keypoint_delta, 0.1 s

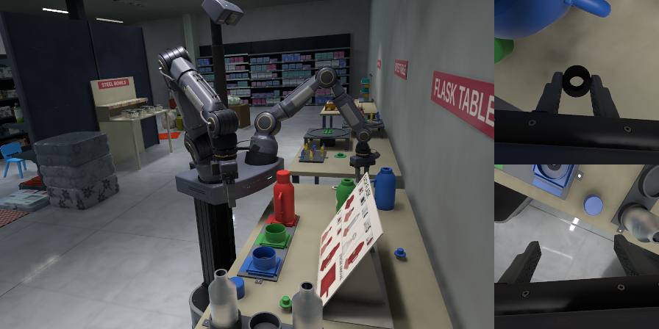R -77 382 897, 0 100 0, 20 0 -98, 90. L 516 579 1472, 0 100 0, -96 0 -29, 33. Base. Camera 690, -2 30 95, 100 6 0

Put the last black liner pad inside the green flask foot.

R500500500500500500500500500 L460481469503499501495500499 B500500500
